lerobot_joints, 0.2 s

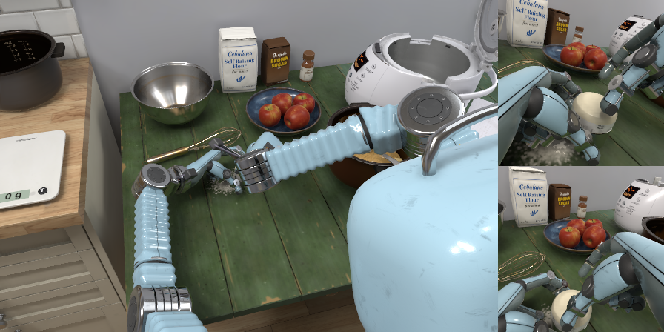R joints 108 28 -100 90 48 -83 156, 671 29 91, 35 38 -86, 69 -72 -3, 38, tips 18 46 128, 16 134 128, 7 68 80, -10 63 67, -22 61 58. L joints 53 24 -4 54 86 -67 -11, 678 49 24, -40 -69 -60, -87 50 0, 71, tips 16 -48 128, 26 -135 128, 7 -135 128, -9 -64 58, -22 -62 51. Torso joints 281. Camera 35 202 735, 68 -18 -71, -25 -97 1
{"right_j1.pos": 108.0, "right_j2.pos": 28.5, "right_j3.pos": -99.8, "right_j4.pos": 89.9, "right_j5.pos": 48.2, "right_j6.pos": -83.0, "right_j7.pos": 155.9, "right_grip.pos": 35, "right_thumb_x.pos": 17.7, "right_thumb_y.pos": 46.4, "right_thumb_z.pos": 127.9, "right_index_x.pos": 16.1, "right_index_y.pos": 133.8, "right_index_z.pos": 127.5, "right_middle_x.pos": 6.6, "right_middle_y.pos": 67.9, "right_middle_z.pos": 79.5, "right_ring_x.pos": -9.6, "right_ring_y.pos": 62.6, "right_ring_z.pos": 66.6, "right_little_x.pos": -21.5, "right_little_y.pos": 61.2, "right_little_z.pos": 58.2, "left_j1.pos": 53.4, "left_j2.pos": 24.4, "left_j3.pos": -3.9, "left_j4.pos": 54.4, "left_j5.pos": 86.0, "left_j6.pos": -67.1, "left_j7.pos": -10.8, "left_grip.pos": 66, "left_thumb_x.pos": 15.5, "left_thumb_y.pos": -47.6, "left_thumb_z.pos": 128.5, "left_index_x.pos": 26.3, "left_index_y.pos": -135.4, "left_index_z.pos": 127.5, "left_middle_x.pos": 6.8, "left_middle_y.pos": -135.1, "left_middle_z.pos": 127.6, "left_ring_x.pos": -9.4, "left_ring_y.pos": -64.5, "left_ring_z.pos": 57.6, "left_little_x.pos": -22.0, "left_little_y.pos": -62.5, "left_little_z.pos": 51.0, "t1.pos": 281.1}

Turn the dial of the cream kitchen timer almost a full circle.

{"right_j1.pos": 107.4, "right_j2.pos": 31.4, "right_j3.pos": -93.7, "right_j4.pos": 85.9, "right_j5.pos": 57.1, "right_j6.pos": -81.4, "right_j7.pos": 155.7, "right_grip.pos": 47, "right_thumb_x.pos": 16.4, "right_thumb_y.pos": 37.7, "right_thumb_z.pos": 127.2, "right_index_x.pos": 16.1, "right_index_y.pos": 140.5, "right_index_z.pos": 127.5, "right_middle_x.pos": 6.5, "right_middle_y.pos": 68.6, "right_middle_z.pos": 80.0, "right_ring_x.pos": -9.6, "right_ring_y.pos": 62.6, "right_ring_z.pos": 69.6, "right_little_x.pos": -20.5, "right_little_y.pos": 60.4, "right_little_z.pos": 61.2, "left_j1.pos": 56.0, "left_j2.pos": 25.8, "left_j3.pos": -3.0, "left_j4.pos": 50.0, "left_j5.pos": 87.2, "left_j6.pos": -68.9, "left_j7.pos": -13.0, "left_grip.pos": 88, "left_thumb_x.pos": 16.1, "left_thumb_y.pos": -32.9, "left_thumb_z.pos": 127.0, "left_index_x.pos": 25.8, "left_index_y.pos": -144.2, "left_index_z.pos": 127.1, "left_middle_x.pos": 6.8, "left_middle_y.pos": -144.3, "left_middle_z.pos": 127.1, "left_ring_x.pos": -9.4, "left_ring_y.pos": -63.3, "left_ring_z.pos": 65.1, "left_little_x.pos": -20.9, "left_little_y.pos": -61.3, "left_little_z.pos": 56.9, "t1.pos": 280.8}
